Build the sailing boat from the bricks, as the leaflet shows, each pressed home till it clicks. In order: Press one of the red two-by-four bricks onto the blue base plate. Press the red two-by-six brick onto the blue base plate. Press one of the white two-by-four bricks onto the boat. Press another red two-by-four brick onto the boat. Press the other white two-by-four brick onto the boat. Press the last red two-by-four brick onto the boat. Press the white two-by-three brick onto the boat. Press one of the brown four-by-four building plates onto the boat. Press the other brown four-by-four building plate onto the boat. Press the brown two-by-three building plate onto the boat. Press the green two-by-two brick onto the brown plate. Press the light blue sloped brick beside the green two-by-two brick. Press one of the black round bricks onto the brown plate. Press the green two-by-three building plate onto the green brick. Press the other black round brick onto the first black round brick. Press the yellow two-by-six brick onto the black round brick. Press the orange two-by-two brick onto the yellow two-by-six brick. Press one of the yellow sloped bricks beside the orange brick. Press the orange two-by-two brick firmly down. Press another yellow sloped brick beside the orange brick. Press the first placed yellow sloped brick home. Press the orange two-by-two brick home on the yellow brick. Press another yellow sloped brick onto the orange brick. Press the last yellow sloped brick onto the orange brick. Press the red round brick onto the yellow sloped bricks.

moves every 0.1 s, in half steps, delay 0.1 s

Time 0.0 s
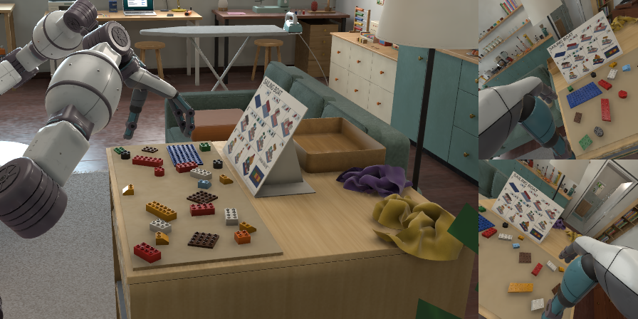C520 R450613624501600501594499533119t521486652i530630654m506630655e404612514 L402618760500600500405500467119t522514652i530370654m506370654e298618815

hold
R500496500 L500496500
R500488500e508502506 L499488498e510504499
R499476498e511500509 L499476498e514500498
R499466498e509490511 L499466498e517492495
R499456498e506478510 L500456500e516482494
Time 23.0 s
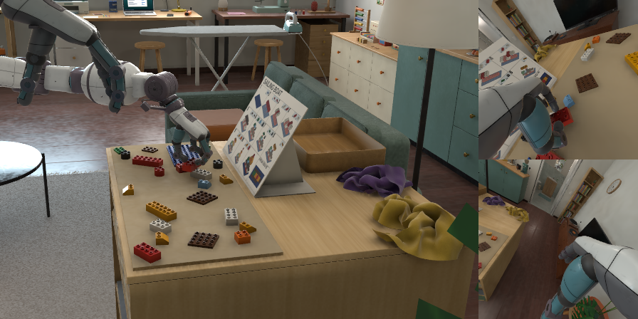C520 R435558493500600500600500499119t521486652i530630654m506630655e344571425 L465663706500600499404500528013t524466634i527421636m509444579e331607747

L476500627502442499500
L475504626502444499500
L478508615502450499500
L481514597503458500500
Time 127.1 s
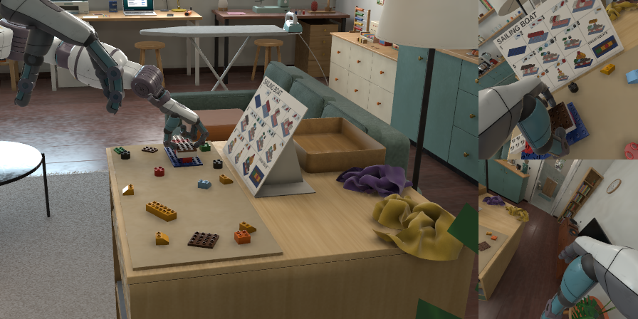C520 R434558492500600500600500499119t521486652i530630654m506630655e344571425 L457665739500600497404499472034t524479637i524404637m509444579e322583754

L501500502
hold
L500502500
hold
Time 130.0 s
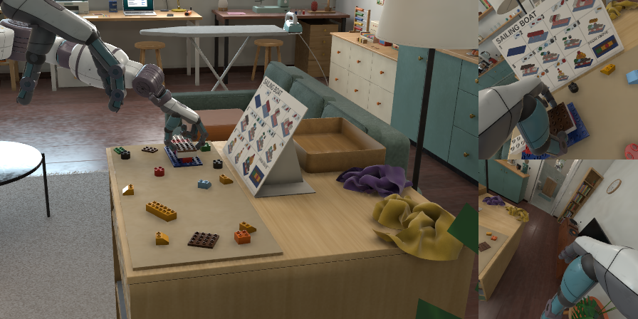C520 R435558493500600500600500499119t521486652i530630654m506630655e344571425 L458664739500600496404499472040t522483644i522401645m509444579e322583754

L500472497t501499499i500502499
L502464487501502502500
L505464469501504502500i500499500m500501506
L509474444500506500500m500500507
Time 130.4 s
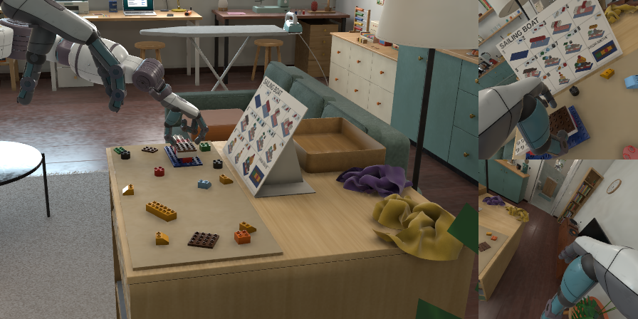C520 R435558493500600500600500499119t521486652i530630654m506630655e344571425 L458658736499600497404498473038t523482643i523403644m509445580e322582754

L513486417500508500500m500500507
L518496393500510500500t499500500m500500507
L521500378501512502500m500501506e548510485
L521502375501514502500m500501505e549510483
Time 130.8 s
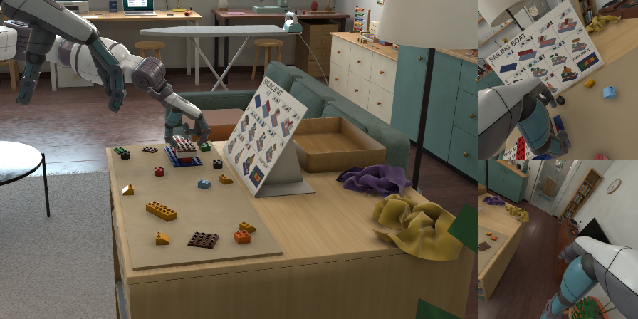C520 R435558493500600500600500499119t521486652i530630654m506630655e344571425 L461656717499600497402499479038t523482643i523402644m509445590e328583753

L521500372500514500500e557508480
L518502372500514500500
L520500374500514500500
L520500374500514500500
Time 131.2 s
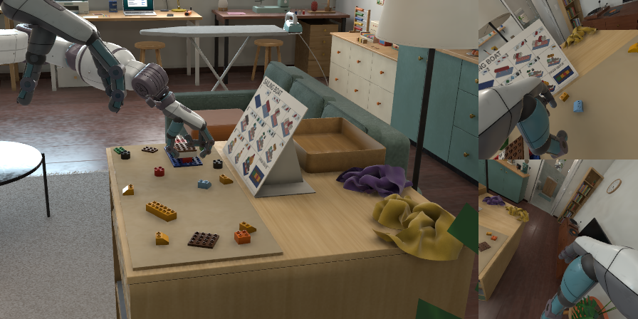C520 R435558493500600500600500499119t521486652i530630654m506630655e344571425 L465656692499600498401499489037t522482643i523402644m509446593e339586748

L520500374500512500500
L520502374502512499500e568516462
L520500374502512499500e572510458
L520500374500514500500
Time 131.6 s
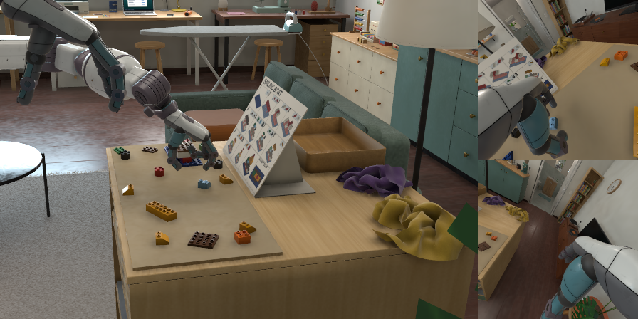C520 R435558493500600500600500499119t521486652i530630654m506630655e344571425 L469656667499600499400499497037t522482643i523402644m509446593e353589741

L518502372500514500500
L520500374500514500500
L520500374502514499500e574512438
L520502374502512499500e572510434
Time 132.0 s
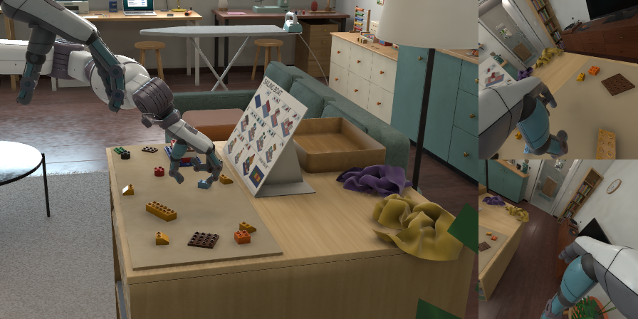C520 R435558493500600500600500499119t521486652i530630654m506630655e344571425 L472656644499600499400499506037t522482643i523402644m509446593e364592733

L520504374502512499500e571510430
L520510374500512500500e569518427
L519516377500514500500e564520425
L517522386499512498500e557520426
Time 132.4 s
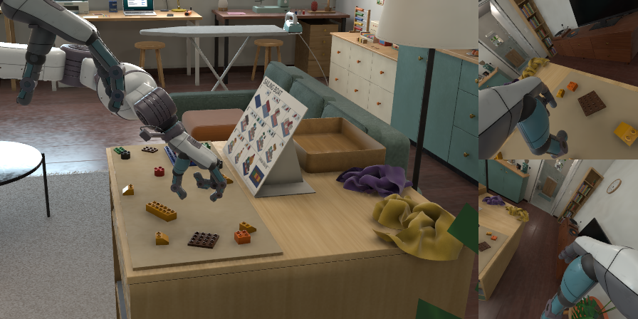C520 R435558493500600500600500499119t521486652i530630654m506630655e344571425 L476658616499600500401499515037t522482643i523402644m509446593e382596715

L513526403500510497500e545518436
L510524430500508497500
L506516458
L503508482
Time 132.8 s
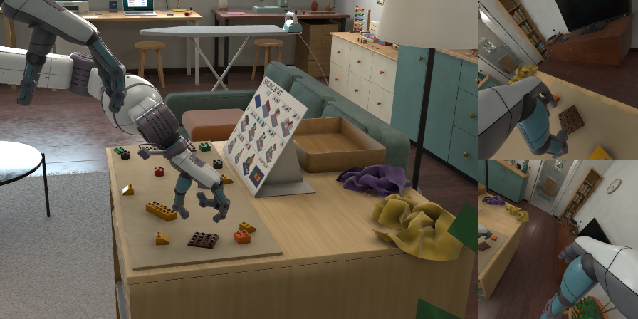C520 R435558492500600500600500499119t521486652i530630654m506630655e344571425 L478663601500600501402500521037t522482643i523402644m509446593e389599704

hold
hold
hold
hold
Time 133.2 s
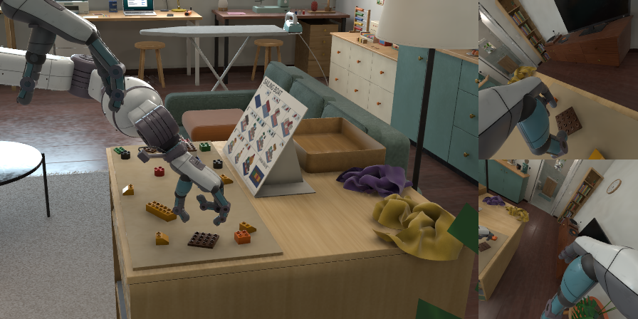C520 R435558493500600500600500499119t521486652i530630654m506630655e344571425 L478663600500600500402500521037t522482643i523402644m509446593e389599704

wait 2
L500498500
hold
L500498500
hold
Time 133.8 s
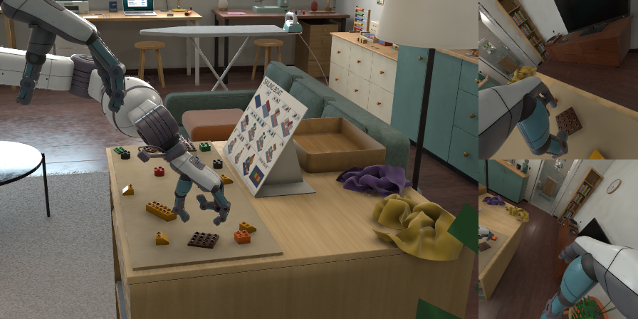C520 R435558493500600500600500499119t521486652i530630654m506630655e344571425 L478663600500600500402500521037t522482643i523402644m509446593e389599704

hold
L502502499
L502508499
L505518493
L506528492
L506536489
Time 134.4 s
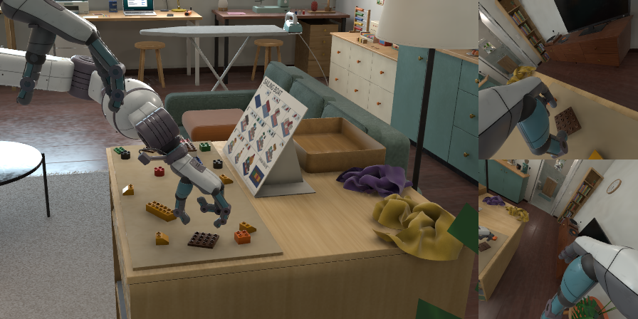C520 R435558493500600500600500499119t521486652i530630654m506630655e344571425 L479666599500600500402500521037t522482643i523402644m509446593e390601702

L506538492
L503536495
L502532499e500510494
L498524501
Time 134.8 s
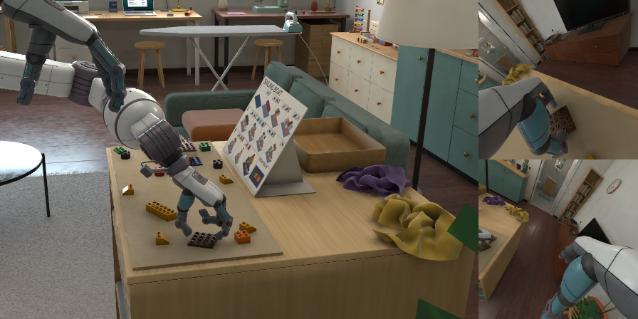C520 R435558493500600500600500499119t521486652i530630654m506630655e344571425 L480673598500600500402500521037t522482643i523402644m509446593e390605700

L500514500
hold
hold
hold
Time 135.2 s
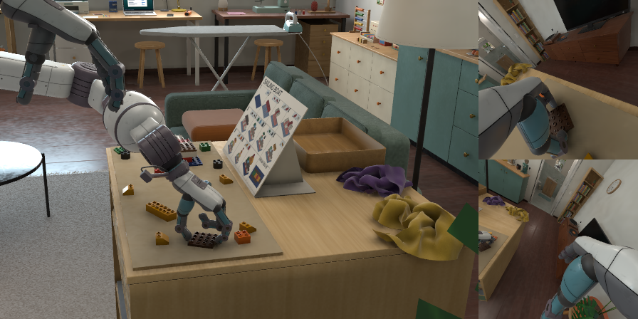C520 R434558493500600500600500499119t521486652i530630654m506630655e344571425 L480674598500600500402500521037t522482643i523402644m509446593e390605700

hold
Lt501497494i501503494
Lt502495492i502505492
Lt502495492i502505493
Lt500501502i500502499
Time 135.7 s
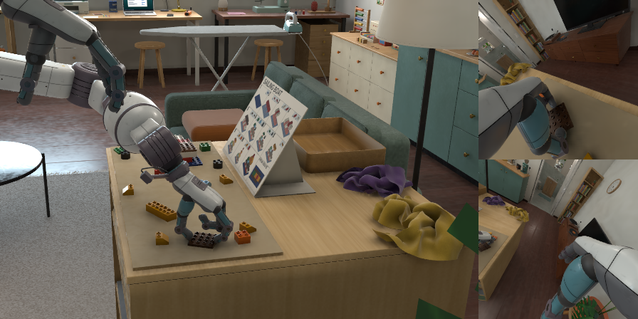C520 R435558493500600500600500499119t521486652i530630654m506630655e344571425 L480675598500600500402500521033t524478636i524404637m509446593e390605700

Lt500493501i501509499m500500499
Lt500485499i502517497m500500496
Lt501476494i503521494
Lm500500496
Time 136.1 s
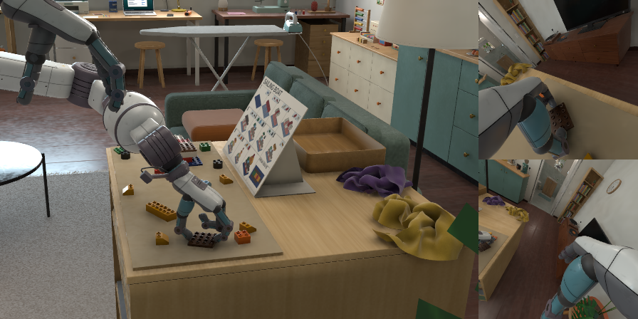C520 R435558493500600500600500499119t521486652i530630654m506630655e344571425 L480675598500600500402500521033t524479639i524406638m509446589e390605700

L500502500t501476493i503521493m500500496
L500504500m500500496
Lm500500496
L500506500
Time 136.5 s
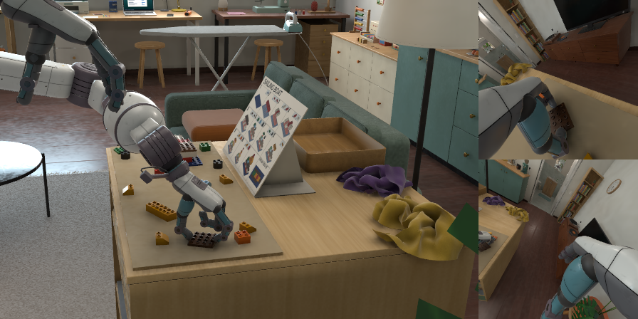C520 R435558493500600500600500499119t521486652i530630654m506630655e344571425 L480675598500600500402500521033t523479639i524406638m509446584e390605700

Lm500500496
hold
hold
Li504522492m500499498
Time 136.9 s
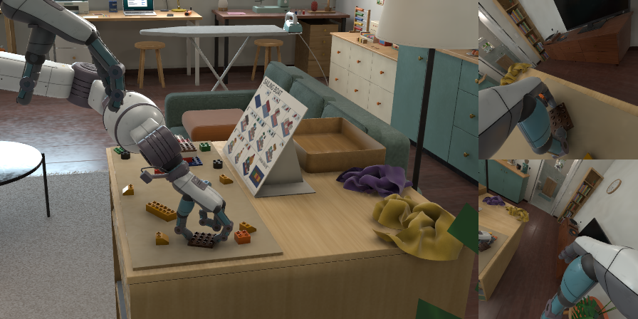C520 R435558493500600500600500499119t521486652i530630654m506630655e344571425 L480675598500600500402500521033t523479638i524406638m509445580e390605700

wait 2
L500500500
L500490503
L499466517500500500500
L495440537500498500500
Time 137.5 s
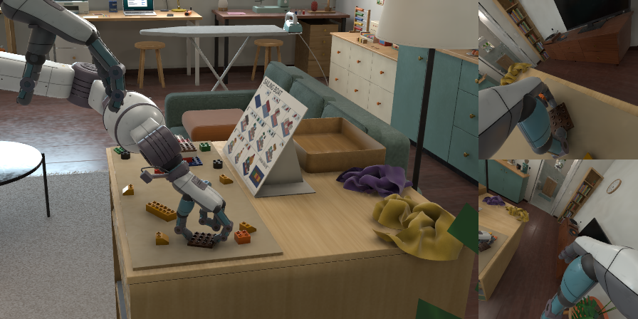C520 R435558492500600500600500499119t521486652i530630654m506630655e344571425 L480674598500600500402500521033t523479639i525406638m509445579e390604701

L490422567500494500500e474456555
L482424595500492500500e458452574
L481436618498490501500e443458584
L476462630498488501500e433474585
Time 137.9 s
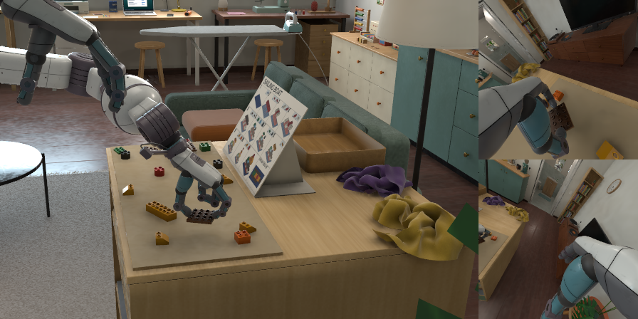C520 R435558492500600500600500499119t521486652i530630654m506630655e344571425 L477659613501600500401501517033t523479639i525406638m509445579e382596714

L477482635498486501500e427480583
L477496635501488502500e424484577
L477500635501488502500e424482572
L477500635500488500500e422482566
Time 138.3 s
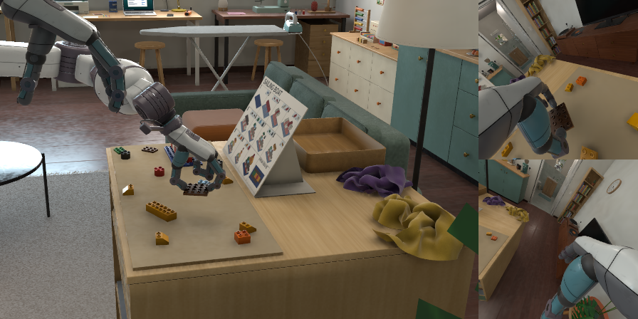C520 R435558493500600500600500499119t521486652i530630654m506630655e344571425 L473656639500600500400500509033t523479639i525406638m509445579e367592730

L477500635498488501500e421482561
L477498635498488501500e421480556
L475502636501486502500e420486551
L477500635501486502500e423482546
